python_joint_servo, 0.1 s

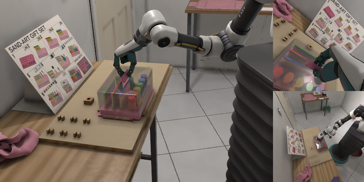R joints 0 28 116 5 -83 41, 433 -388 982, 4 0 -100, 86 -52 4, 9, tips 15 33 124, 24 58 126, 6 58 126, -10 43 56, -22 42 50. Torso joints 453. Base. Camera 664 750 1541, -20 -85 -48, -97 26 -5
arm.servo_j([0.004, 0.486, 2.033, 0.084, -1.457, 0.707])
arm.gripper.move(0.009)
arm.move_thumb(0.015, 0.033, 0.124)
arm.move_index(0.024, 0.058, 0.126)
arm.move_middle(0.006, 0.058, 0.126)
arm.move_ring(-0.010, 0.043, 0.056)
arm.move_little(-0.022, 0.042, 0.050)
torso.move(0.453)
base.move(0.000, 0.000, 0.000)

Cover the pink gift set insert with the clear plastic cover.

arm.servo_j([0.005, 0.483, 2.025, 0.081, -1.449, 0.704])
arm.gripper.move(0.000)
arm.move_thumb(0.015, 0.034, 0.124)
arm.move_index(0.024, 0.057, 0.127)
arm.move_middle(0.006, 0.057, 0.126)
arm.move_little(-0.021, 0.042, 0.051)
